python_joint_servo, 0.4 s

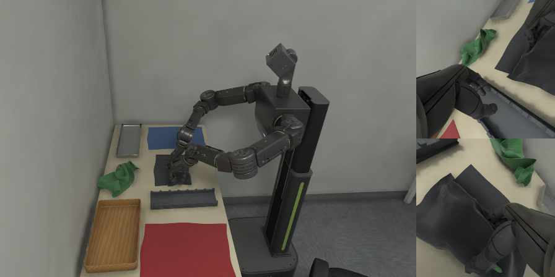R joints 69 28 -95 89 54 -68 69, 520 -79 31, -33 0 -94, 94 0 -33, 81, tips 12 -10 103, 18 89 104, 3 90 105, -10 90 102, -23 88 86. L joints 87 41 -109 104 54 -49 57, 537 115 108, -8 3 -100, -92 37 9, 24, tips 13 -21 104, 18 -58 105, 3 -57 105, -11 -58 102, -23 -59 92. Torso joints 738. Base. Camera 636 1297 1069, -16 -84 -52, -99 14 7
right.servo_j([1.205, 0.491, -1.654, 1.546, 0.944, -1.191, 1.206])
right.gripper.move(0.081)
right.move_thumb(0.012, -0.010, 0.103)
right.move_index(0.018, 0.089, 0.104)
right.move_middle(0.003, 0.090, 0.105)
right.move_ring(-0.010, 0.090, 0.102)
right.move_little(-0.023, 0.088, 0.086)
left.servo_j([1.512, 0.718, -1.894, 1.808, 0.945, -0.856, 0.994])
left.gripper.move(0.024)
left.move_thumb(0.013, -0.021, 0.104)
left.move_index(0.018, -0.058, 0.105)
left.move_middle(0.003, -0.057, 0.105)
left.move_ring(-0.011, -0.058, 0.102)
left.move_little(-0.023, -0.059, 0.092)
torso.move(0.738)
base.move(0.000, 0.000, 0.000)

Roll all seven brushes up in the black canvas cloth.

right.servo_j([1.192, 0.526, -1.708, 1.657, 0.740, -1.163, 1.366])
right.move_thumb(0.012, -0.009, 0.104)
right.move_middle(0.003, 0.089, 0.105)
right.move_ring(-0.011, 0.090, 0.102)
left.servo_j([1.515, 0.718, -1.893, 1.809, 0.947, -0.857, 0.992])
left.move_index(0.018, -0.057, 0.106)
left.move_ring(-0.010, -0.058, 0.103)
left.move_little(-0.024, -0.059, 0.092)
torso.move(0.737)
